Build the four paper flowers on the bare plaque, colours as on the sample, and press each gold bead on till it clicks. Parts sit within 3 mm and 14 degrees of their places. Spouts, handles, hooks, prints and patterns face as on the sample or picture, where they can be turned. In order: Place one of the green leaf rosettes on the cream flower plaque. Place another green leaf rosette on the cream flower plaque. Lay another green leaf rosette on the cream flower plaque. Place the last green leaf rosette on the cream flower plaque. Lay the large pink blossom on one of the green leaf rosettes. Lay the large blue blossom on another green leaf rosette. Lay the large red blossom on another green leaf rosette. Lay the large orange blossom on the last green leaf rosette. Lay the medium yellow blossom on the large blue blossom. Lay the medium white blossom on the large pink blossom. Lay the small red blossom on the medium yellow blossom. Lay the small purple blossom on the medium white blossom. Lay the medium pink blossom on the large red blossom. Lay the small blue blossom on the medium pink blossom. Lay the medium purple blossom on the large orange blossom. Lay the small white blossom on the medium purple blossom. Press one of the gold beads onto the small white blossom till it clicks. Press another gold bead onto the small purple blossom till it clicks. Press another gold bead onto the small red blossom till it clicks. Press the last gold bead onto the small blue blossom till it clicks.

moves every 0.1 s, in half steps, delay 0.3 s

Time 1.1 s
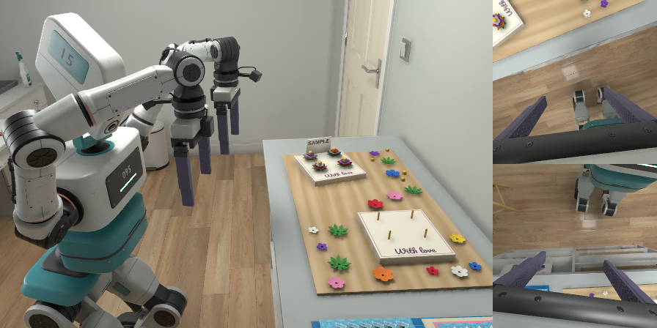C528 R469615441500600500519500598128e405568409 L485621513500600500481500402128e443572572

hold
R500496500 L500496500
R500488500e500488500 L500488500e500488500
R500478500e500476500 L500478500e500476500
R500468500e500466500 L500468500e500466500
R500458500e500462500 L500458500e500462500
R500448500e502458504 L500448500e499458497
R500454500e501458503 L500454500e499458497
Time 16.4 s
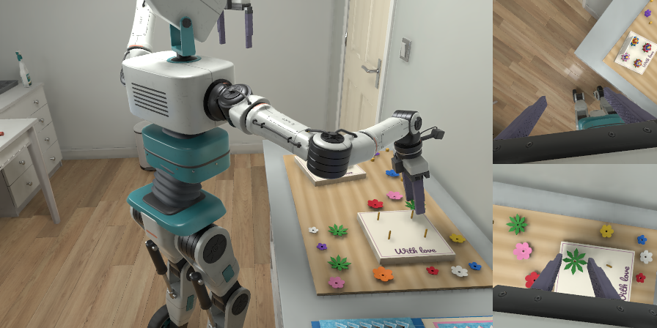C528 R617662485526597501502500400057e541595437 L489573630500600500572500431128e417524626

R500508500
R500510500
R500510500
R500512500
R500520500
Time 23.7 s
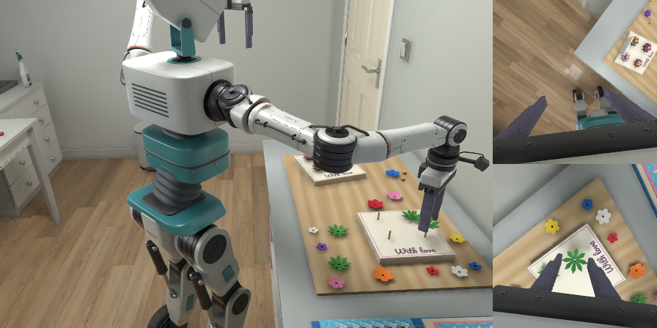C528 R616662463500600500432500427056e545593440 L489573630500600500572500431128e417524626

R500510500
R500510500500502500500
R502512501
R502518501
R500524500
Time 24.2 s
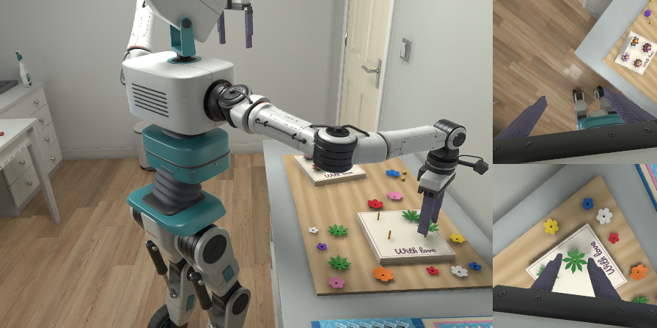C528 R616665463500600500432500427056e545593440 L489573630500600500572500431128e417524626

R500524500
R500518500500500500509
R500510500
hold
hold
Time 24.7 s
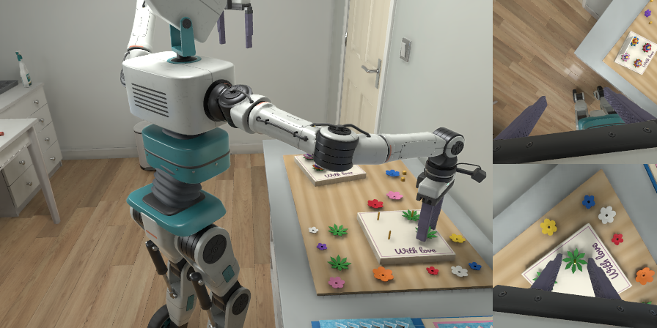C528 R616670463500600500431500427056e545592440 L489573630500600500572500431128e417524626

R500496500
R498484499
R492472498
R467468492500502500500
R440470483500504500500e446536463
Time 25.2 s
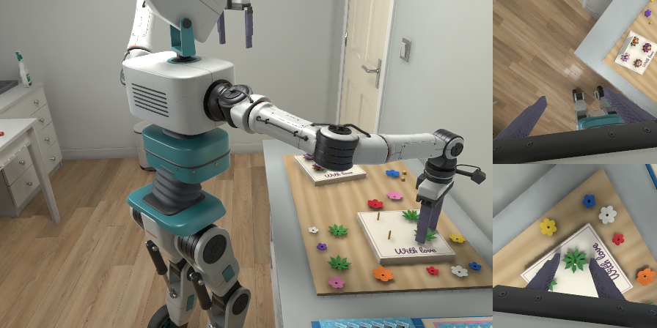C528 R616669463500600500431500427065e545592440 L489573630500600500572500431128e417524626

R418478474500506500500
R405490471499506502500
R399498470499506502500
R399500470501506503500e407530468
R399508470501506503500e404520473
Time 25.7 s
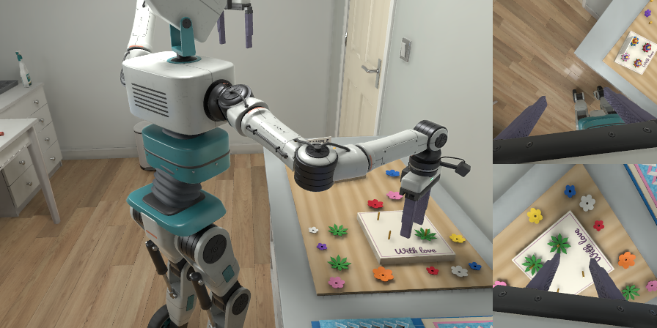C528 R599662458501600500429500430065e529601430 L489573630500600500572500431128e417524626

R403518472501506503500e405498475
R403526472501506503500e399482479
R405530471501506503500e403476486
R417530475500506500500e413476494
R431526482500506500500e428464496
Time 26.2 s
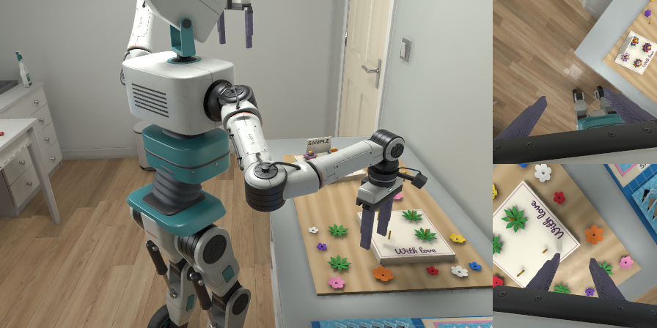C528 R571666449500600500425500434065e501603422 L489573630500600500572500431128e417524626

R450518486e455446496
R468510490501504503500e481436496
R487508494e498450496
R497508498e505472499
hold
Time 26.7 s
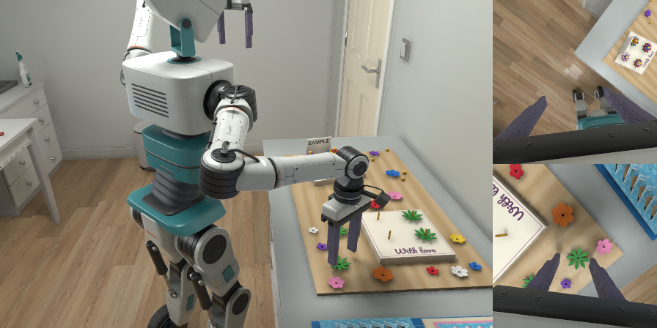C528 R555672444500600500421500438065e484591421 L489573630500600500572500431128e417525626

hold
hold
hold
R500508500
R500516500500502500500e507490500
R501518498e510484499
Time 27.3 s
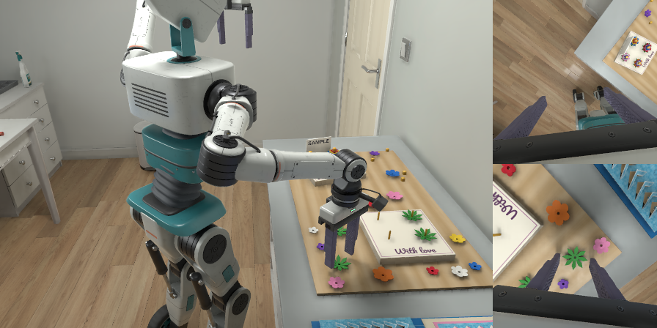C528 R554673444500600500421500438065e485587421 L489573630500600500572500431128e417524626

R500518500e510486499
R500512500e507492500
hold
hold
R500500500500500500491
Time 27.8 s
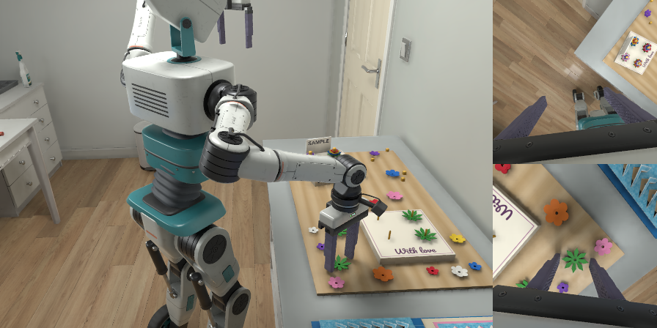C528 R554677444500600500421500439065e487585421 L489573630500600500572500431128e417524626

hold
hold
hold
R500498500
R500486500e502478501
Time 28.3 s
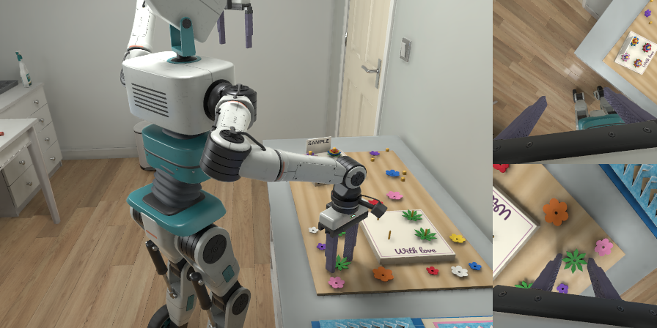C528 R554677444500600500421500439057e487585421 L489573630500600500572500431128e417524626

R503470502e508462502
R527464514500496500500e528474500
R553466528500492500500
R576472536500490500500
R587476541500490500500
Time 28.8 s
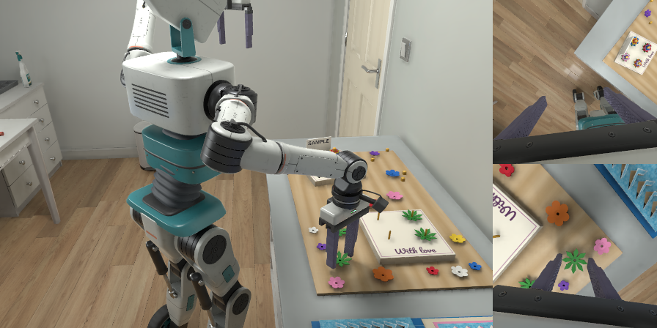C528 R557671445500600500421500438056e490579421 L489573630500600500572500431128e417525626

R591476543500492500500e595512513
R590476545501492498500e586516517
R581478540501492498500e576512520
R566482533500492500500e568512522
R547488523498492499500
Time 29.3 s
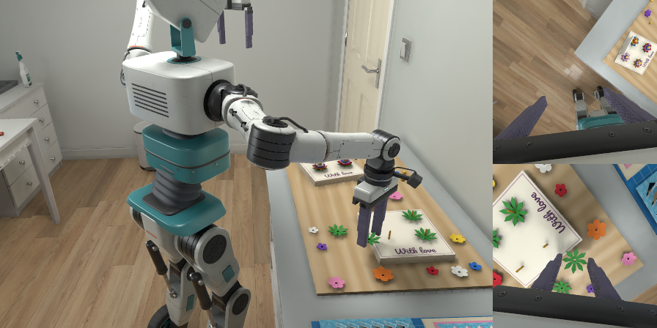C528 R580664456500600500427500432056e514581423 L489573630500600500572500431128e417525626

R531494514499494497500
R515500507501496498500
R504504500
hold
hold
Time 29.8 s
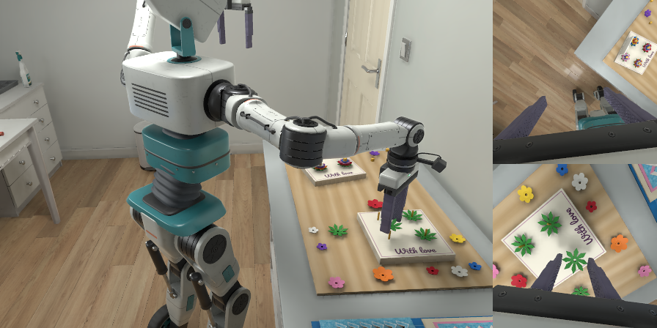C528 R592661462500600500432500427056e526583428 L489573630500600500572500431128e417524626

hold
R497506501
R497512501
R498512499
R500510500
R500510500
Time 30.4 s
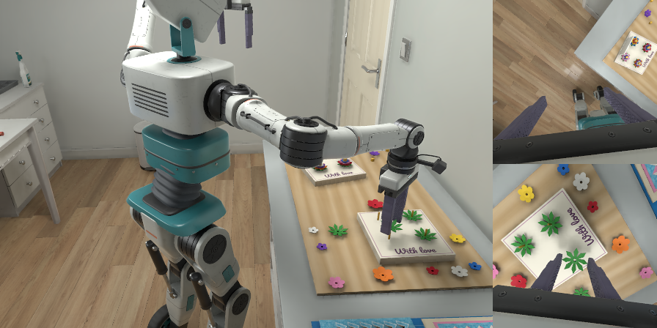C528 R591663462500600500432500427056e526583427 L489573630500600500572500431128e417524626

R500512500
R500520500
R500526500
R500524500
R500516500500500500509
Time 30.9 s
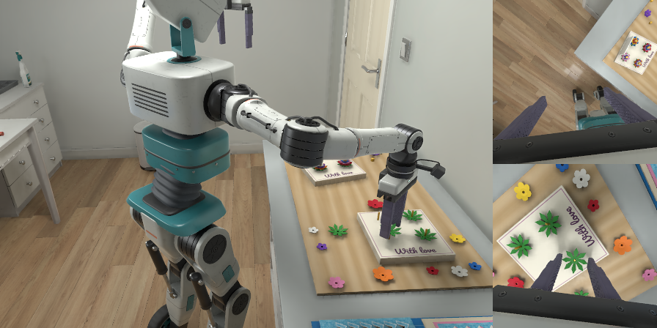C528 R591667462500600500432500427056e527583428 L489573630500600500572500431128e417524626

R500508500
hold
R500500500
R500498500
R500488500
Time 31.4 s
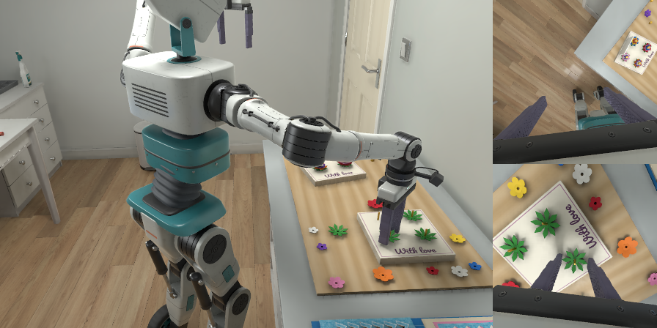C528 R591671462500600500432500427065e528583428 L489573630500600500572500431128e417524626

R496478502
R476480513500498500500
R453488523500496500500e471498487
R438500530500496500500e466498487
R429508537500496500500e466496487
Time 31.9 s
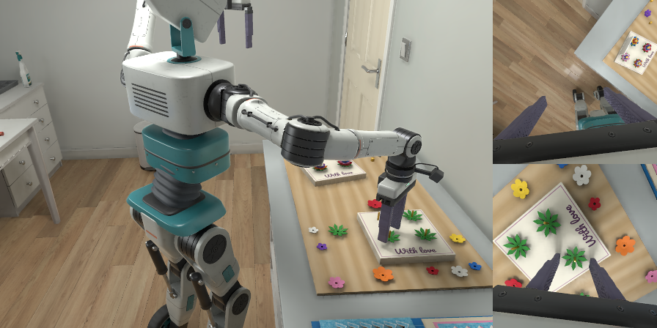C528 R589667464500600500432500427065e526582427 L489573630500600500572500431128e417524626

R427512540500496500500e469496489
R428512538500496500500e475492492
R434514532499496502500e481494496
R446514528501496503500e489498498
R463512519501496503500
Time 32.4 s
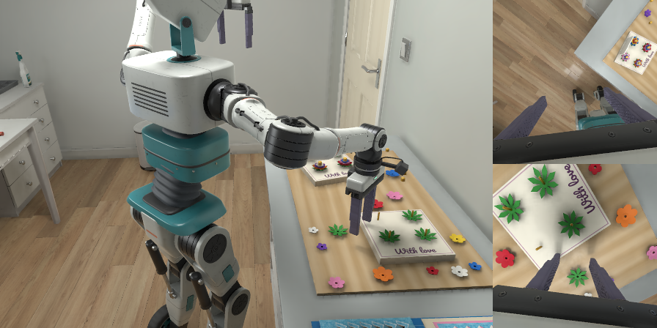C528 R570669473501600500435500424065e517581424 L489573630500600500572500431128e417524626

R478508513502496501500
R489508507
R496506502
R500504500
hold
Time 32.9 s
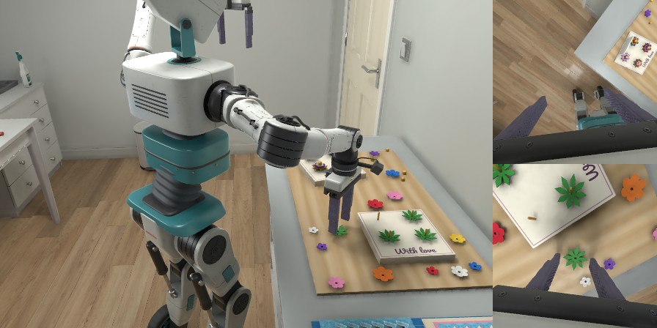C528 R561672478500600500438500422065e515580424 L489573630500600500572500431128e417525626

hold
R498508499500498500500
R498516499
R501520498
R501520498
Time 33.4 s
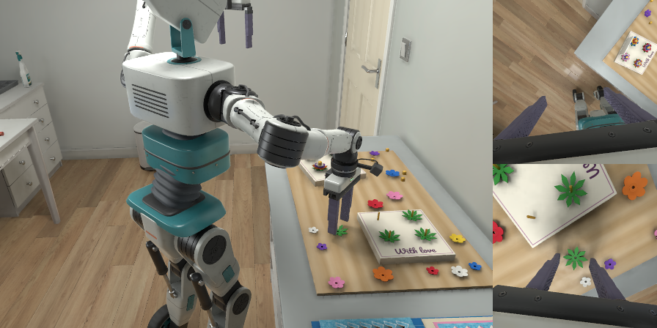C528 R561673478500600500438500421065e515580424 L489573630500600500572500431128e417525626

R500512500
R500504500
hold
R500500500500500500491
hold
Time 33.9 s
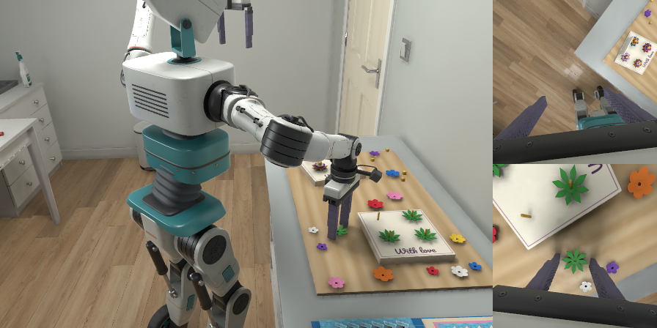C528 R561677478500600500438500421065e517580424 L489573630500600500572500431128e417525626

hold
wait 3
R500502500
R502488501
R511472502
R531458507500502500500
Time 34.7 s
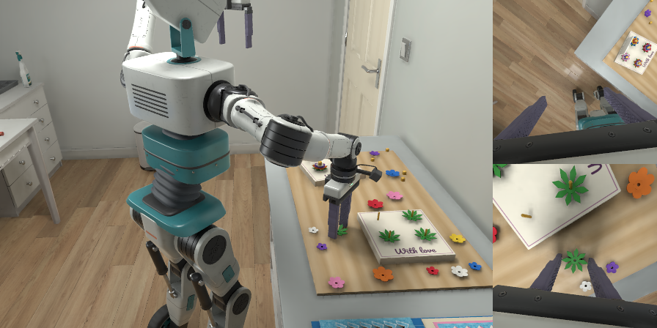C528 R561677478500600500438500421058e517580424 L489573630500600500572500431128e417525626

R556452512500506500500
R579460517500506500500e552518518
R594470519500506500500e566520526
R589476519500506500500e566514530
R574480517498506499500
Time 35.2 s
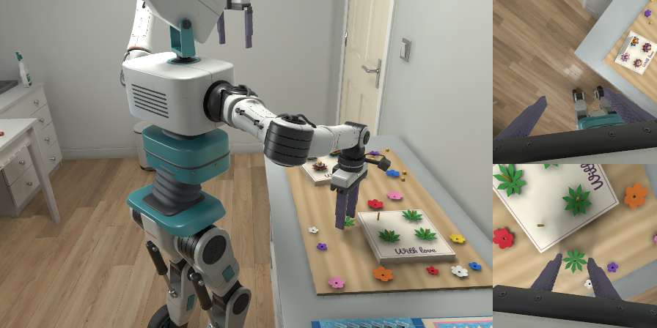C528 R570667480500600500436500423057e523582426 L489573630500600500572500431128e417525626

R554484511499506497500
R534492506
R517500503
R504504500500502500500
hold
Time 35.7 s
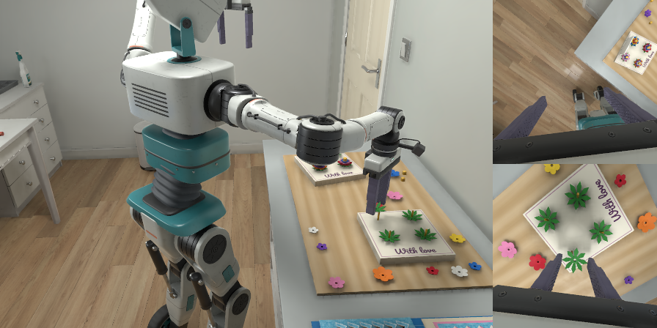C528 R590661484500600500432500427057e536584433 L489573630500600500572500431128e417524626

hold
hold
R500504500
R500508500
R500510500
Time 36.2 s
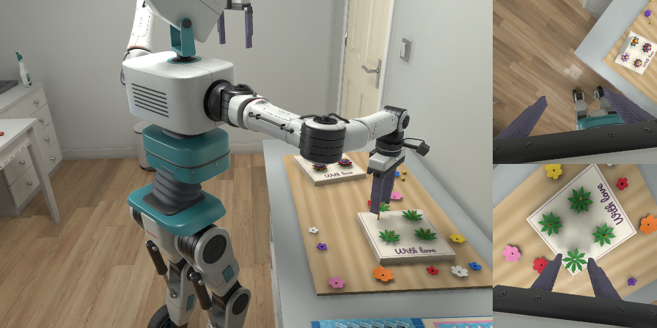C528 R591662484500600500431500427057e537584433 L489573630500600500572500431128e417524626

R500510500
R500510500
R500512500
R500520500
R500526500
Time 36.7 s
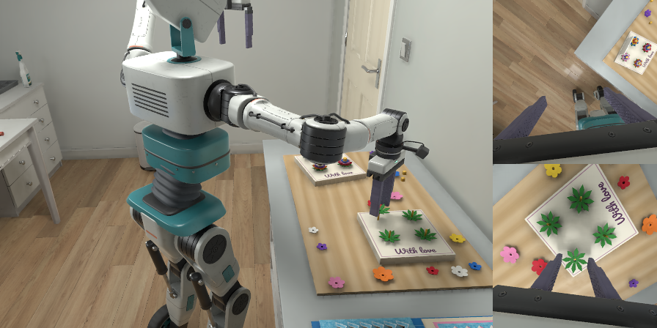C528 R591664484500600500431500427057e537584434 L489573630500600500572500431128e417524626

R500524500
R500518500500500500509
hold
R500502500
hold
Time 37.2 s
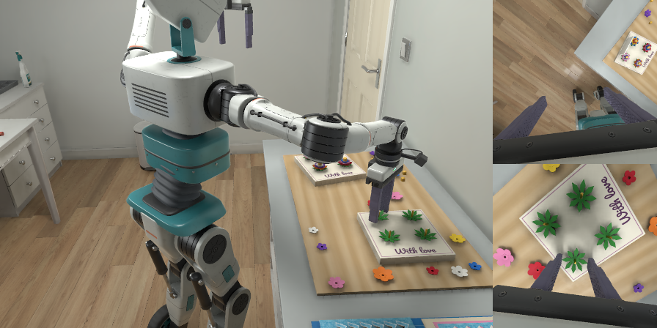C528 R591670484499600500431500427057e538584434 L489573630500600500572500431128e417524626

R500496500
R502484501
R504472509
R516478535498500499500
R531494565498502499486
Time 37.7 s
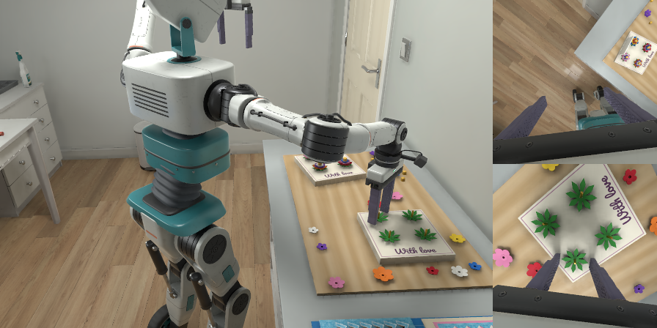C528 R591669484500600500431500427066e538584434 L489573630500600500572500431128e417524626

R541504583498504499500
R548508594
R550508603501502498500
R548508599499504497500
R547508596499504497500e556510585
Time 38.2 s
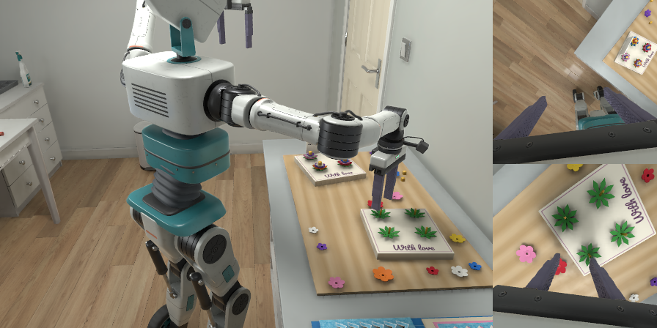C528 R600667502500600499430499428062e551587446 L489573630500600500572500431128e417524626

R547508596499504497500
R551508598
R548510599499502497500
R547508596499504497500
R546508593
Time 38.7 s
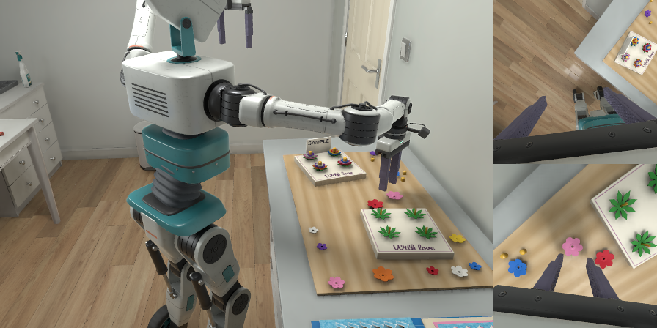C528 R613669530501600498428499431052e567591472 L489573630500600500572500431128e417524626

R544508585499502497500
R538508572499504497500
R526504550
R516502531
R511504513
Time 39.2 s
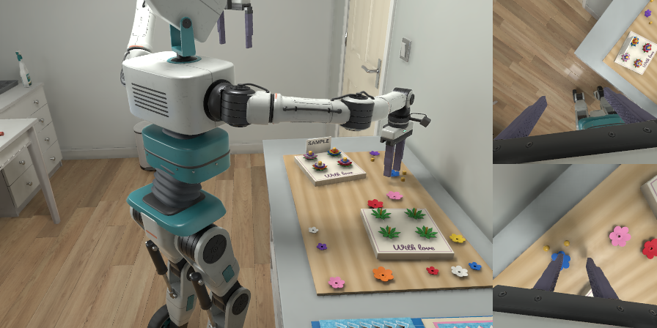C528 R625671554501600497425499433052e571595504 L489573630500600500572500431128e417524626

R504506505
R501506498
hold
hold
hold
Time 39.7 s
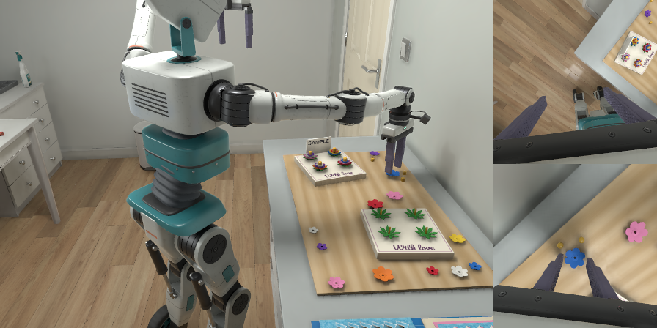C528 R627673558502600497425500434052e570596511 L489573630500600500572500431128e417524626

R499494486500496500514
R496488467500488500500
R494486445500484500500
R492486425502480501500
R489484409502480501500
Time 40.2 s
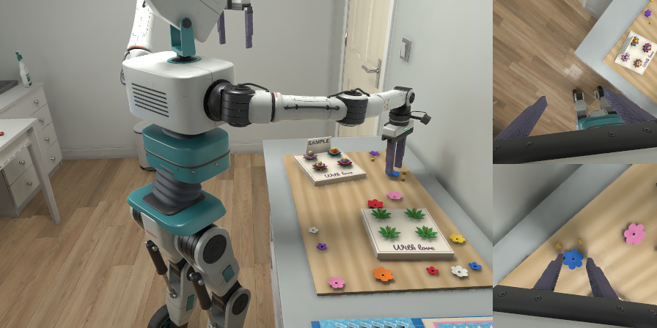C528 R626671553503600497429500429052e570595506 L489573630500600500572500431128e417524626

R488484399501480503500
R487484397501480503500
R486484396501480503500
R486482396501478503500
R487482397501478503500
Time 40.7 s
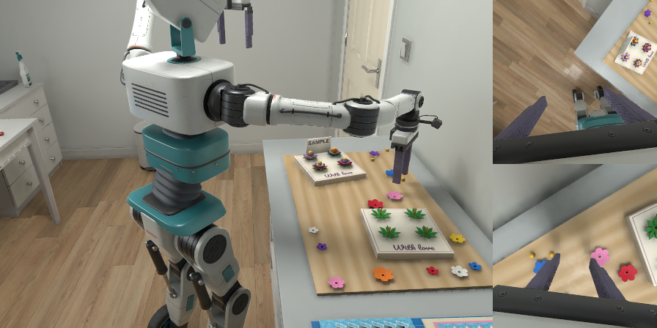C528 R624667530503600498443500418066e568592478 L489573630500600500572500431128e417524626

R489486395501480503500
R487490397501480503500
R490494408499480502500
R491500422499480502500
R493504446499482502500
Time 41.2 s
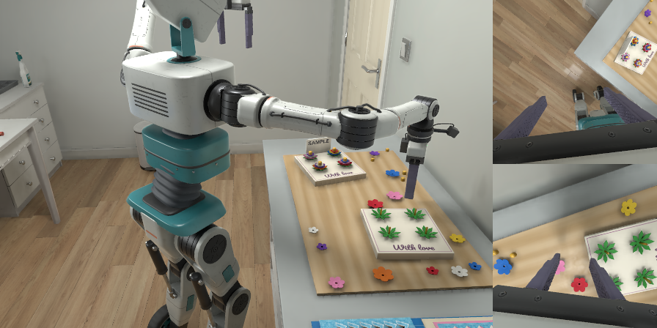C528 R620663501501600500461501408066e559589456 L489573630500600500572500431128e417524626

R496504467499486502500
R499504483
R500506496500498500500
hold
R500502500
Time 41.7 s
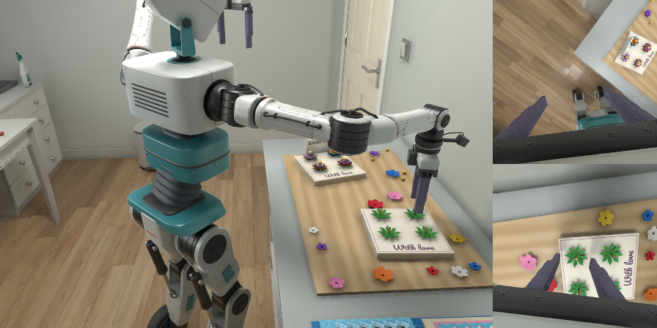C528 R619663487500600500474500403066e554588449 L489573630500600500572500431128e417524626

hold
hold
R500512500
R498524499500502500500
R498528499
R500524500
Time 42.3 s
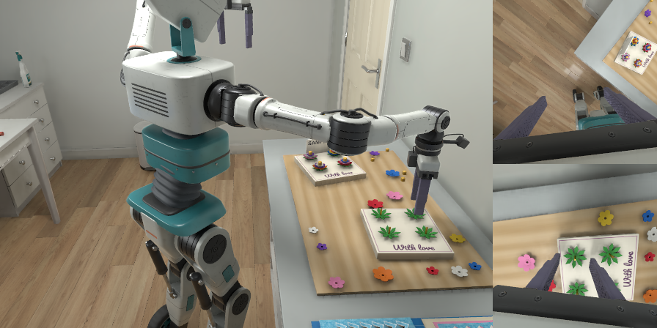C528 R619665487500600500475500403066e554588449 L489573630500600500572500431128e417524626

R500518500
R499512502
R499506502
R500502500
hold
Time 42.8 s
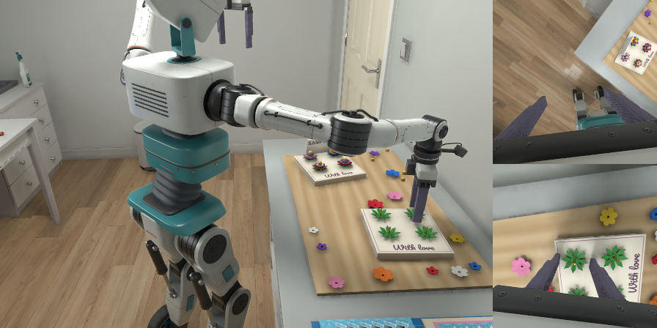C528 R618671487500600500474500404066e554589450 L489573630500600500572500431128e417524626

R500500500500500500492
hold
hold
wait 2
R500504500500500500497
hold
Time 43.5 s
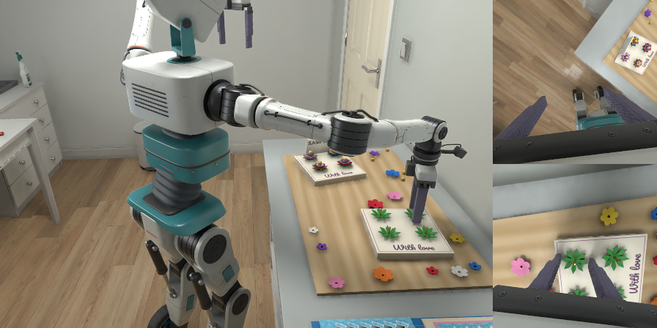C528 R618671487500600500474500404058e554589450 L489573630500600500572500431128e417524626

R500502500
hold
hold
R500500500500488500500
R500500500502476501503
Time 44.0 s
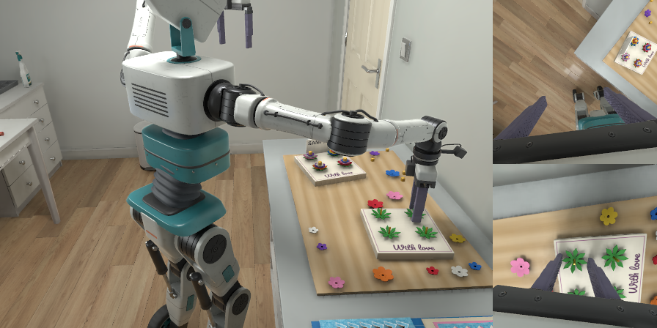C528 R618671487500600500474500404056e554589450 L489573630500600500572500431128e417524626

R500500500502472501500
R500500500500474500500
R500500500500484500500
R500500500500494500500
R500500500500500500497
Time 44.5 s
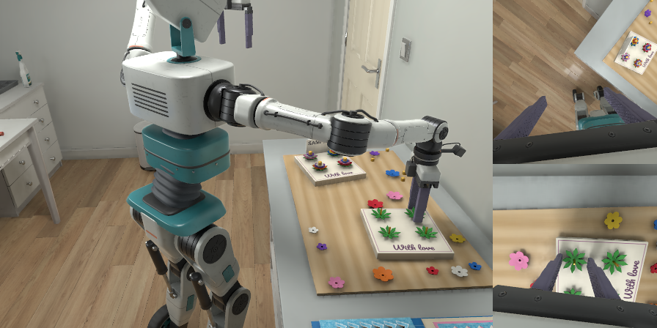C528 R618671487500600500490500400055e554589450 L489573630500600500572500431128e417524626

hold
R500500500500500500508
hold
hold
R502502501500500500510
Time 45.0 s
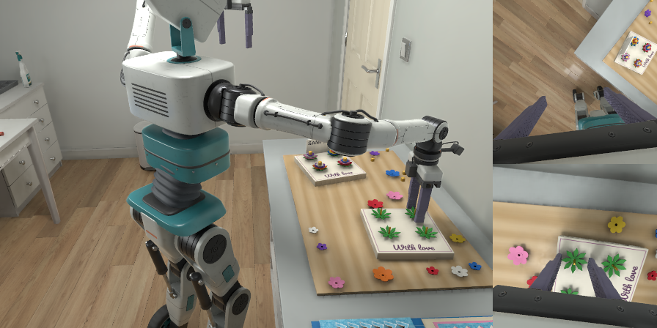C528 R618671487500600500495500400056e554589450 L489573630500600500572500431128e417524626

hold
hold
hold
R498492499
R498478499
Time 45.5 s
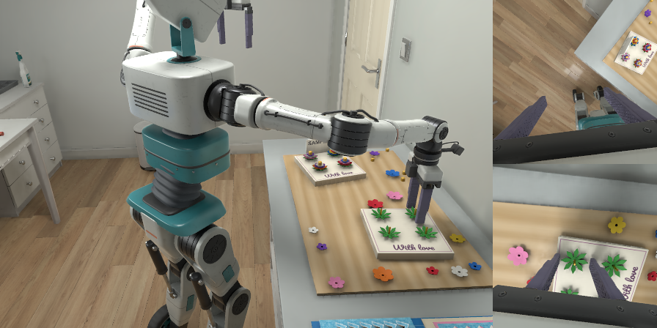C528 R618671487500600500495500400066e555589450 L489573630500600500572500431128e417524626

R499466509500502500500
R500460528500508500500
R499470553500510500486
R496490577500510500500
R495512590500512500500
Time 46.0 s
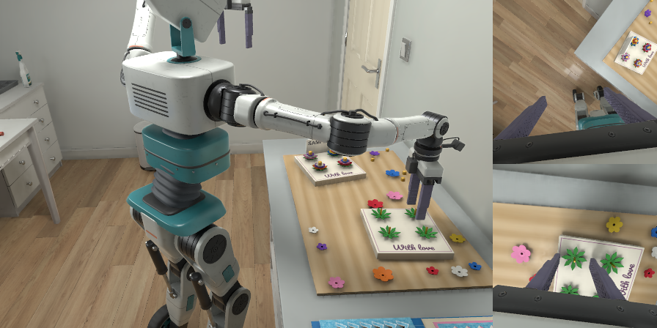C528 R618666488500600500494500400066e555588450 L489573630500600500572500431128e417524626

R494528592499512502500
R494536583499512502500
R495534570500512500500
R496524554501510498500
R497516536501508498500
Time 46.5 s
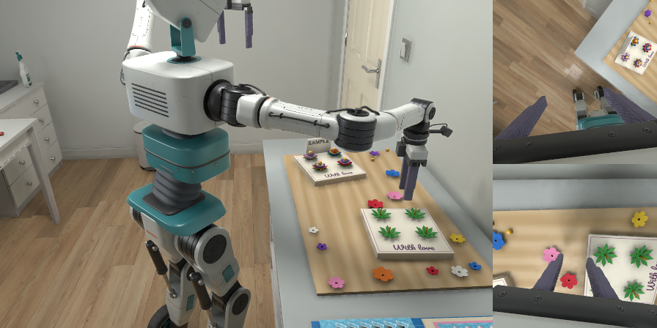C528 R617667511499600500483500401052e562591462 L489573630500600500572500431128e417524626

R499512521500506500500
R500508507
R502504501
R500502500
hold
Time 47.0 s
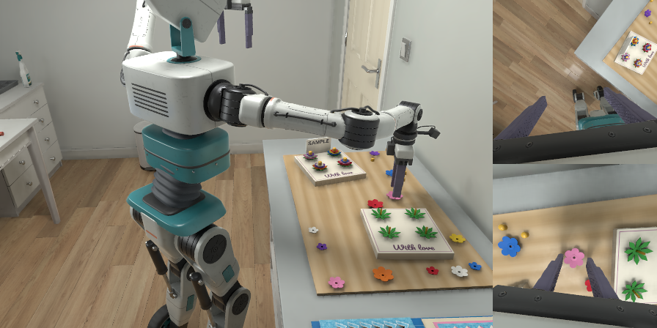C528 R616672521500600499475499403052e565594468 L489573630500600500572500431128e417524626

hold
hold
R500506500
R500514500
R500520500
R498518499
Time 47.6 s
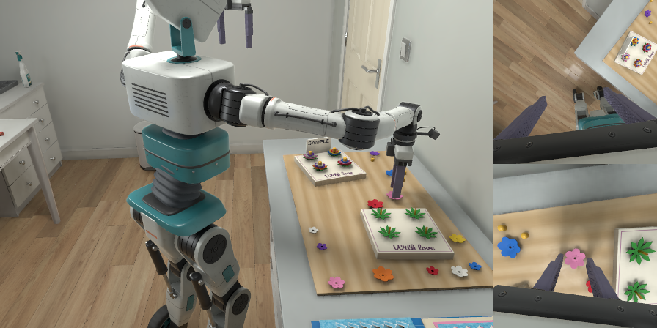C528 R616673521500600500475500403052e565594468 L489573630500600500572500431128e417524626

R498512499
R500504500
hold
R500498500500500500494
hold
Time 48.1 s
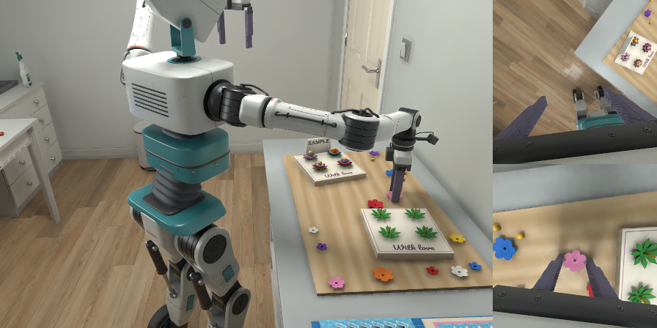C528 R616677521500600500475500403052e565595468 L489573630500600500572500431128e417524626

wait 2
R500498500
R499488497
R493474491
R482466473500508500500
R469466451500514500500
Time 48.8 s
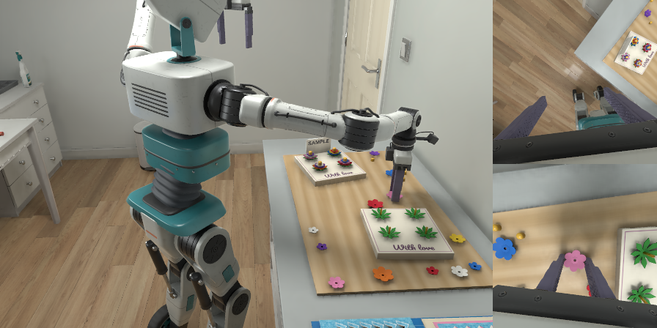C528 R616676521500600500475500403046e565594468 L489573630500600500572500431128e417524626

R458470435500516500500
R449474425502518501500
R446478423502518501500
R448478424499518502500
R455480431499518502500
